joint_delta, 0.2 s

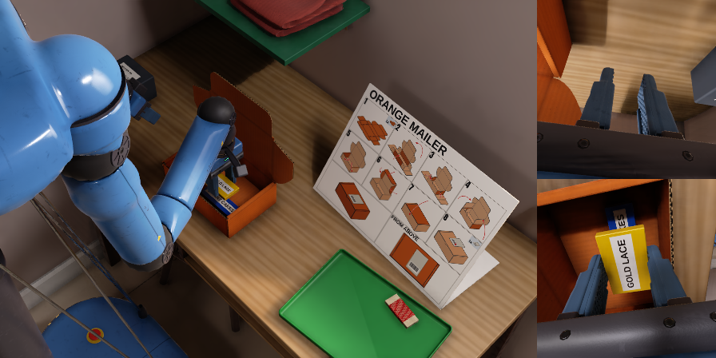R joints -26 5 97 0 -102 -65, 428 -47 98, 0 0 -100, -100 -2 0, 43. L joints -1 -20 122 -1 -72 2, 421 213 131, 50 1 -87, -2 100 0, 28. Torso joints 734. Base. Camera -181 -870 1381, 42 46 -78, 74 -68 0

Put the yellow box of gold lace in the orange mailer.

R500496445500561500490 L499500500500500501500 B500500500
